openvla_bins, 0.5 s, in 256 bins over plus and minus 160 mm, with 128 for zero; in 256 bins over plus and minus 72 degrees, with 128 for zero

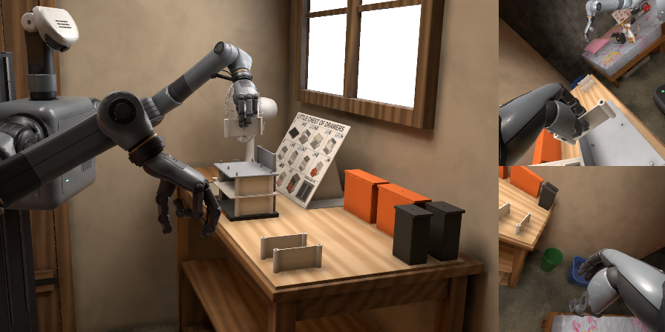R -110 104 942, -1 98 21, 100 3 -7, 50, tips 17 14 124, 27 80 125, 6 80 125, -13 40 67. L -20 -136 1677, 2 99 13, -28 -12 95, 0, tips 16 -39 123, 24 -52 125, 6 -53 124, -13 -42 57. Base. Camera 1262, 1 -98 -21

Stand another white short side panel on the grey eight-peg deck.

128 128 128 128 128 128 132 128 128 128 128 128 128 128 128 128 128 128 128 113 156 188 128 128 128 0 128 128 128 128 128 128 128 128 128 128 128 128 128 128 128
